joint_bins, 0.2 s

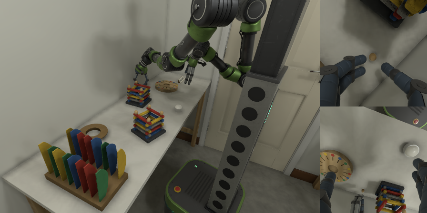R joints -43 -18 144 -53 -110 -105, 336 -127 973, 24 1 -97, -57 81 -13, 126, tips 0 -76 145, 12 74 146, -12 75 146. L joints -30 40 48 -39 -79 -102, 661 -38 846, -1 1 -100, 72 69 0, 25, tips 0 22 145, 12 -21 147, -12 -21 147. Torso joints 635. Base. Camera -204 877 1381, 52 -70 -50, -78 -62 5

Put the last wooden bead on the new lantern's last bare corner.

128 128 128 128 128 128 255 128 128 128 128 128 128 128 128 128 128 128 127 128 129 129 52 128 128 128 128 128 128 128 128 128 128 128 128 128
